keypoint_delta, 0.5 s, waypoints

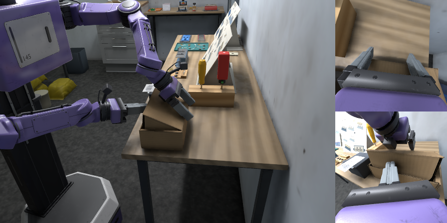R -104 433 768, 92 17 36, 37 0 -93, 0. L 58 448 777, 64 76 -9, -15 0 -99, 94. Base. Camera 530, -2 51 86, 100 5 0

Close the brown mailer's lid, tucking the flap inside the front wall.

R489449490489564480488564469 L478521504538455492540456491 B500500500
